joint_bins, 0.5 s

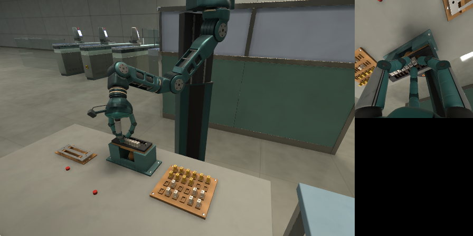R joints 70 43 72 32 -90 131, 322 -496 126, 0 0 -100, -97 24 1, 19, tips 0 -18 153, 16 9 152, -15 9 152. Torso joints 723. Base. Camera 938 -493 486, -85 30 -43, 33 94 2

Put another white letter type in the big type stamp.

128 131 133 128 121 132 33 128 128 128 127 128 128 128 128 128 128 128 128 128
